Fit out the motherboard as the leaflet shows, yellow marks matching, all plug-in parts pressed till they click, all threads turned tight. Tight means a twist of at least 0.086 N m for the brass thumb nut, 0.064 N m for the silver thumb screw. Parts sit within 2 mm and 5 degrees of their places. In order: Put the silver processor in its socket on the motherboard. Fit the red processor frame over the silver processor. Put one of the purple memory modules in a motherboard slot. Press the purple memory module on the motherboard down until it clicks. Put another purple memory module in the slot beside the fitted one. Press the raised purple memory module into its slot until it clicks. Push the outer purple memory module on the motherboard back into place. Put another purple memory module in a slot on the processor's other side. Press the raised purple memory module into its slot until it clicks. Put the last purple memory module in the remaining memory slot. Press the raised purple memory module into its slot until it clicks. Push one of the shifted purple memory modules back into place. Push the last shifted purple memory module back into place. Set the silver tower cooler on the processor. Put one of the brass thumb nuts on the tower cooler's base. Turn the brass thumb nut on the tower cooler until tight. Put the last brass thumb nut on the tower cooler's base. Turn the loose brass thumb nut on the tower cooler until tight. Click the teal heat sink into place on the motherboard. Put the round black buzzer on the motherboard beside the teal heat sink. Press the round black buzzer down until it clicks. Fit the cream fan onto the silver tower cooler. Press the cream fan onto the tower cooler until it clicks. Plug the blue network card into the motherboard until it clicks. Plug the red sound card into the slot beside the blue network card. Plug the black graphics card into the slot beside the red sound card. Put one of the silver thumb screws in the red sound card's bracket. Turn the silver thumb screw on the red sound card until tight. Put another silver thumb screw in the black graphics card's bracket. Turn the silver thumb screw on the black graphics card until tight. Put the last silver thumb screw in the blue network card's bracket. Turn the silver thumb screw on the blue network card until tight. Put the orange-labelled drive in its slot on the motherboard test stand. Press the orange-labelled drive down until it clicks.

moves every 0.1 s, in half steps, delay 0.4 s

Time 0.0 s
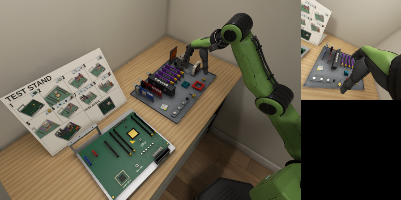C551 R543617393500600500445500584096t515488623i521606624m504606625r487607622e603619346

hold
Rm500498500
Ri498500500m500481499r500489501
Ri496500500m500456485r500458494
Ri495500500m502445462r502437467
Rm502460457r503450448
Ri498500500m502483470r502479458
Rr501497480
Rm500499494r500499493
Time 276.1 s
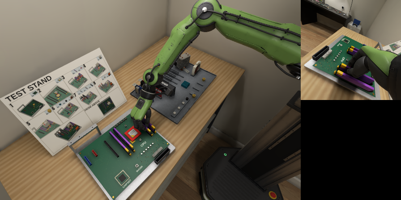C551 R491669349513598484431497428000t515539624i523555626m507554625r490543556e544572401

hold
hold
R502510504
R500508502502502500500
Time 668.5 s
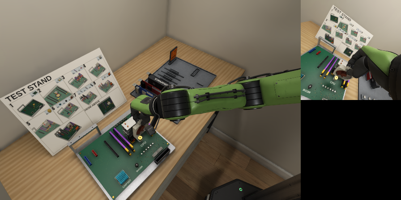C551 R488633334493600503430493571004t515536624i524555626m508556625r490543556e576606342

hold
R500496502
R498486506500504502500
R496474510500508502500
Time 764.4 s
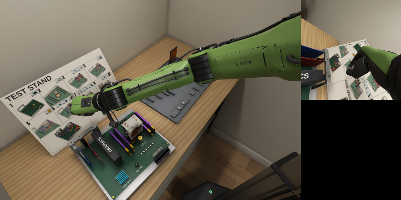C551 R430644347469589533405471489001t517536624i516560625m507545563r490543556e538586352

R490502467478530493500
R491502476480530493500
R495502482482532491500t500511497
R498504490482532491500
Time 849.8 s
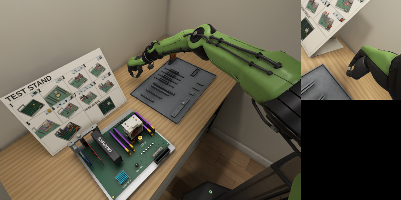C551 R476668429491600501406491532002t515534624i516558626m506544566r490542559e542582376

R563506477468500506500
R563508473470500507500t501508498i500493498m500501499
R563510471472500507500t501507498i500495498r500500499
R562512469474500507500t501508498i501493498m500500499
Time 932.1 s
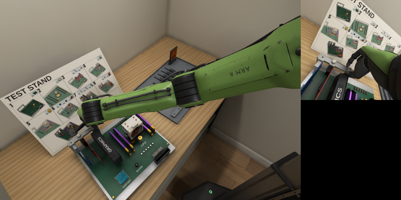C551 R436656343500600500435500576003t504533625i527558626m507545570r490541562e524590332

hold
Rt511507498i497493497
Rt511509497i496492496
Rt511510496i496491495
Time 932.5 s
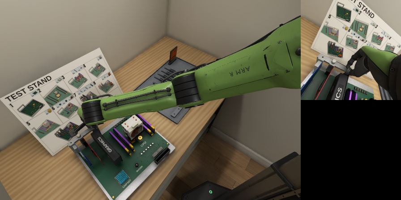C551 R436656343500600500435500576000t506538624i524552625m507545570r490541562e524590332

Ri496491495
Rt509512496
Rt508513496i498489496
hold
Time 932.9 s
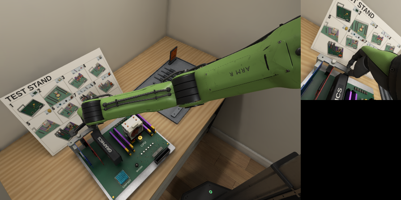C551 R436656343500600500435500576000t509535625i522554626m507545570r490541562e524590332

Rt502498500i498502500
Rt501495500i499505500
Rt500496500i501505500
Rt496498500i505502500
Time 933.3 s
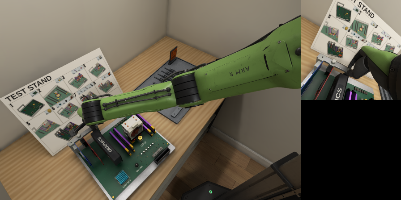C551 R436656343500600500435500576002t514534625i517557625m507545570r490541562e524590332

Rt490502500i509498500
Rt488505500i510495500
Rt492507499i507494499
Rt500508499i502493499
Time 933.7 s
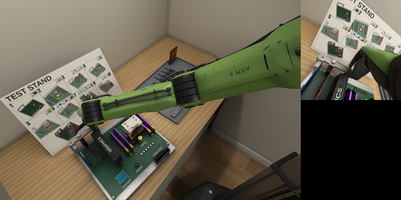C551 R436656343500600500435500576009t515530625i516561626m507545570r490541562e524590332

Rt507510499i496490498
Rt510511498i494488496
Rt511507499i496492497
Ri496493497
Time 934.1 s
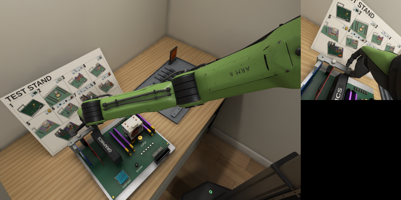C551 R436656343500600500435500576001t503535624i528556625m507545570r490541562e524590332

Rt510507498
Rt510508497i496493496
Rt511510497i496492496
Rt511511497
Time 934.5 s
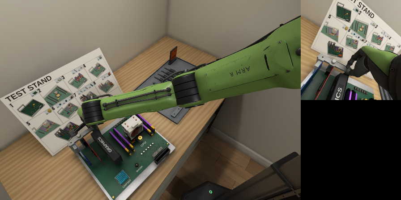C551 R436656343500600500435500576000t506537624i525552625m507545570r490541562e524590332

Rt510512496i497490496
hold
Rt508513496
Rt503499500i498501500
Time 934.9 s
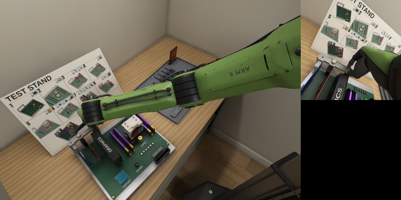C551 R436656343500600500435500576000t510535624i520555625m507545570r490541562e524590332

Rt502496500i498504500
Ri499505500
Rt498497499i503503499
Rt493500500i508500500
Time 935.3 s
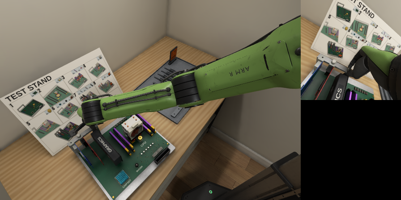C551 R436656343500600500435500576002t514533625i517557626m507545570r490541562e524590332

Rt489504500i511496500
Rt489506500i509494500
Rt496507499i504493499
Rt504509499i498491498
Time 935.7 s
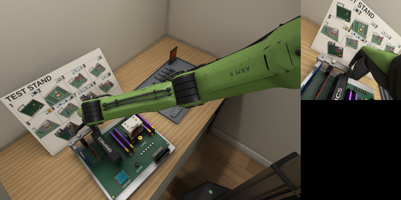C551 R436656343500600500435500576009t514529624i518561625m507545570r490541562e524590332

Rt509511499i494489497
Rt511508499
hold
Rt510507498i496493497
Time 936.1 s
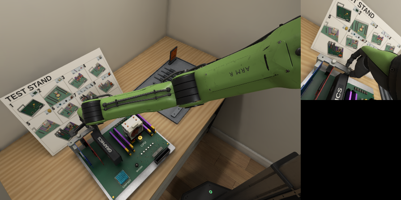C551 R436656343500600500435500576000t504536624i528554625m507545570r490541562e524590332

Rt510508498
Rt510509497i496492496
Rt510511497i496491496
Rt510511496
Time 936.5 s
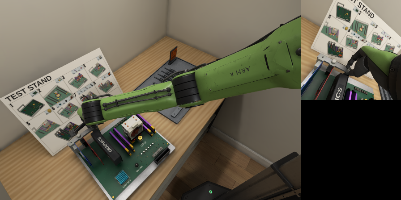C551 R436656343500600500435500576000t507537625i524552625m507545570r490541562e524590332

Rt509512496
Rt508513495i499489495
Rt503500500i497501500
Rt502498500i498503500
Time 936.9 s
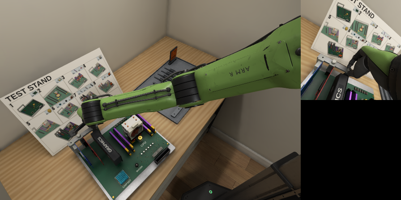C551 R436656343500600500435500576001t511534625i520555626m507545570r490541562e524590332

Rt501496500i499505500
Rt499497499i501504499
Rt495499500i506502500
Rt490502500i510498500
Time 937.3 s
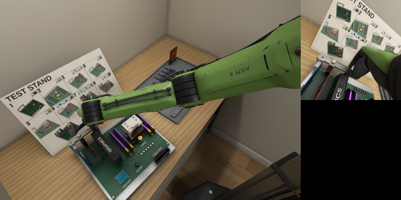C551 R436656343500600500435500576004t515532625i516558626m507545570r490541562e524590332

Rt489506500i511494500
Rt493507500i507493500
Rt501508499i500492499
Rt507510499i494489497
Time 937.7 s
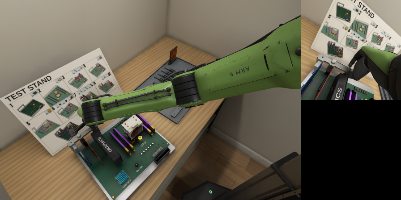C551 R436656343500600500435500576009t512530624i520562625m507545570r490541562e524590332

Rt510511498i493488496
Rt511507499i496493497
hold
Rt511508498i497493497
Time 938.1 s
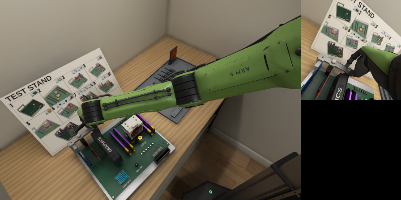C551 R436656343500600500435500576000t505537624i527553625m507545570r490541562e524590332

Ri496493496
Rt511510497i496492496
Rt510511496i496491496
Rt511511496
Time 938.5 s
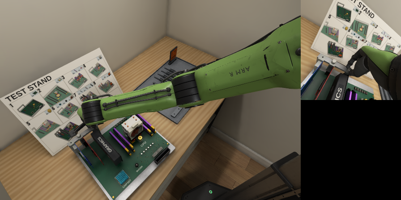C551 R436656343500600500435500576000t507537625i524552625m507545570r490541562e524590332

Rt511512496i498490496
hold
Rt506510497i500492497
Rt505502499i499499499
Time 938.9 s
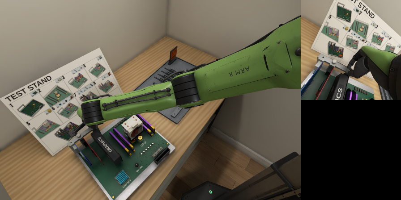C551 R436656343500600500435500576000t509535624i519555625m507545570r490541562e524590332

Rt505496500i498506500
Rt504495500i498506500
hold
Ri501502500
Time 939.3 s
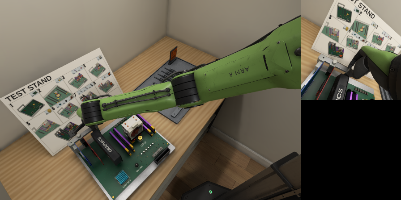C551 R435656342500600500435500576001t511534624i517555625m507545570r490541562e524590332

Rt499500500
Rt500501500i499500500
Ri499500500m500499501r500500501
Rt500501500i499502500m499500502r500499503
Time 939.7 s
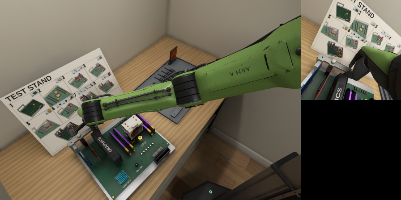C551 R436656343500600500435500576009t516529624i516561625m507545570r490541562e524590332

Rr500499504
Rt500505500i500496500m500499503
Ri500496500
Rt499505500i500496500m500499502
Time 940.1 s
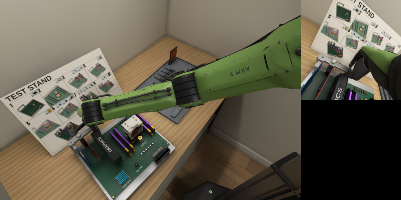C551 R436656343500600500435500576009t515529624i516562625m507544571r490541563e524590332

Rt500499500i501496500
Rt500499500i501495500
Rt500505499i500497499
Rt501510497i501493497m500500498r500500498
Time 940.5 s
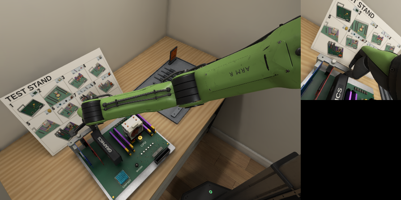C551 R436656343500600500435500576004t515532625i516560625m506543574r490540566e524590332

Rt501514496i501490496m500500497r500500497
Ri502490496m500500497r500500497
R500500500m500500497r500500497
Rm500500497r500500497
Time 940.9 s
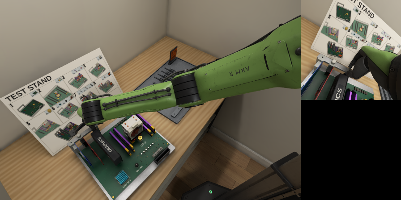C551 R436656343500600500435500576003t515532625i516558626m506543574r490540566e524590332

Rm500500497r500500497
hold
Rm500500497r500501497
hold
hold
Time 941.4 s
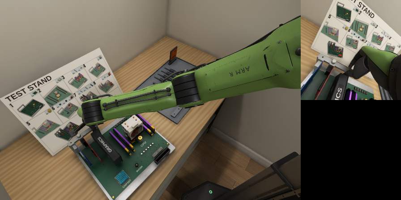C551 R436656343500600500435500576002t515534624i516558625m506544570r490540562e524590332

Rm500500497r500501498
hold
hold
Rm500501498r500501499
hold
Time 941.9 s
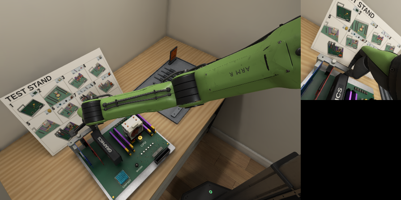C551 R436656343500600500435500576002t515534624i516558625m506544566r490541558e524590332

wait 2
Rt501509497i501491497m500500501r500500501
Rt500498500i500502500m500500502r500499502
Rt499495500i501505500m500500503
Rt496497500i504504500r500499502
Rt492500500i508500500m500500502r500500502
Rt490504500i510496500m500499502r500500502
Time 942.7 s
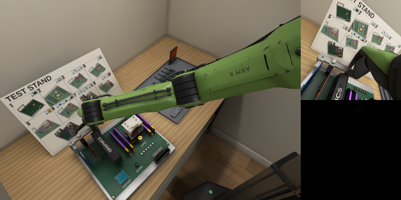C551 R436656343500600500435500576002t515534624i516558625m506545563r490543556e524590332

Rt491506500i508494500r500500502
Rt498507500i502493499m500500502
Rt505510499i496490498
Rt510512498i494488496r500500501
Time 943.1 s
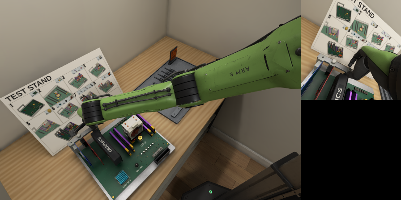C551 R436656343500600500435500576008t511530624i521562625m506545566r490542558e524590332

Rt511508499i495492498
Ri496494498
Rt511507498i497494497m500500501
Rt511508498i497493497
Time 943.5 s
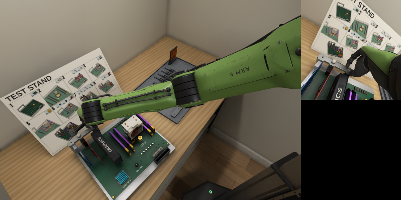C551 R436656343500600500435500576000t505537624i526553624m506544568r490542560e524590332

hold
Rt512509497i497493496
Ri497492496
Rr500500501
Rt513511497
Rt507498501i498504501
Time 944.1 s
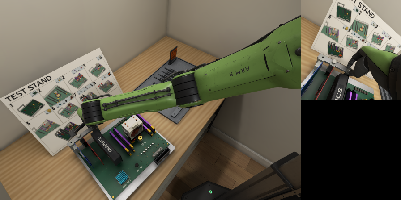C551 R436656343500600500435500576000t506537624i522553625m506545569r490542561e524590332

Rt506496501i499506501
Rt505494501i500507500
Rt501497500i503503499
Rt496500500i506500500
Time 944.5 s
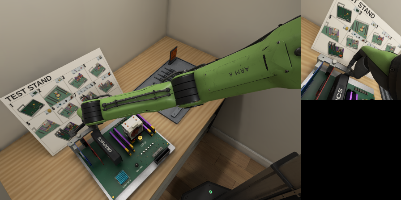C551 R436657343500600500435500576000t506536623i520554625m506545569r490542562e524590332

Rt493504500i508497500
Rt492506500i507495500
Rt497506500i503494500
Rt503508499i497492498
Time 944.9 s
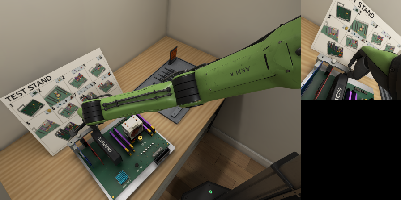C551 R436657343500600500435500576007t511530624i521561625m506545569r490542562e524590332

Rt509511499i494489497
Rt510511498i494489496
Rt511507499i496493498
hold
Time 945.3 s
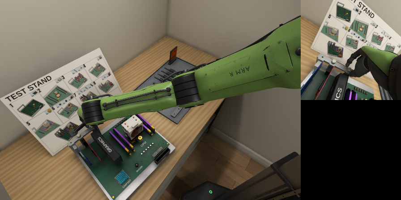C551 R436656343500600500435500576000t503536625i528555625m506545569r490542562e524590332

Ri498494497
Rt511508498i497493497
hold
Ri497493497
hold
Rt512509497
hold
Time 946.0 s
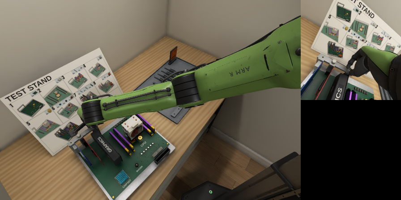C551 R436656343500600500435500576000t506537624i523553625m506545569r490542562e524590332

Rt508508498i499494497
Rt504500500i500502499
Rt502495500i502507500
Rt502495501i501507501
Rt503496501i499505501
Rt505497500i496503500
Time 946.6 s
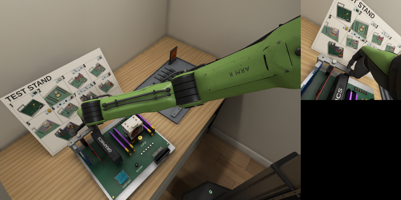C551 R436657343500600500435500576000t506536624i522553625m506545569r490542562e524590332

Rt506498500i495502500
Rt499500500i501500500
Rt500501500i500500501m500499502r500499502
Rt502500500i497501500m500499505r500499504
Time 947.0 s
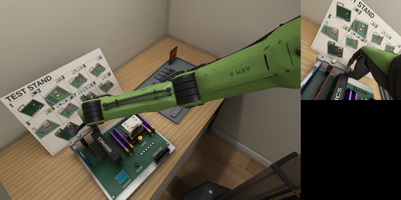C551 R436657343500600500435500576007t509531625i522561625m506545569r490542562e524590332

Rt504500500
R498484506502502502500t503496500i497504500
R495452518504508508500i498504500
R490436532507504514500
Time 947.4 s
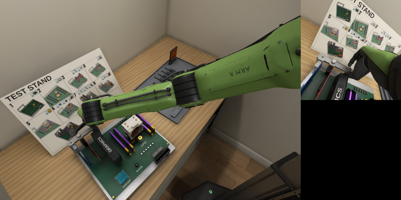C551 R436656343500600500435500576008t511530624i520562626m506544570r490541563e524590332

R488448541509490518500t500499500
R488466547513478519500
R490476546513472519500
R496478542513470515500
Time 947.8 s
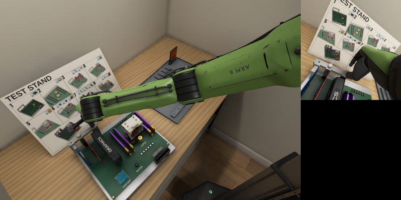C551 R435650345496600502438496578013t515527624i515566625m506544574r490541566e525589334

R502480538513468513500
R508484534516468509500
R512490533516468507500
R519496531514466503500
